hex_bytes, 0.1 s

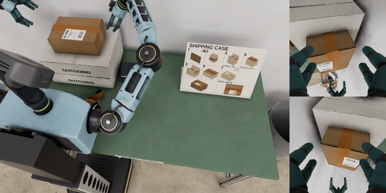R -180 674 851, -50 82 28, -11 26 -96, 88, tips 19 -52 131, 19 52 131, -19 52 131, -19 -52 131. L -616 675 901, 56 82 15, 11 -26 96, 88, tips 19 53 131, 19 -52 131, -19 -52 132, -19 52 132. Base. Camera 1062, -2 86 51, 100 2 0

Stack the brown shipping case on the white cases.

8027F97F28008008002D38008008008008008008008008008008008007F68057FB8008008002C2800800800800800800800800800800800800800800800
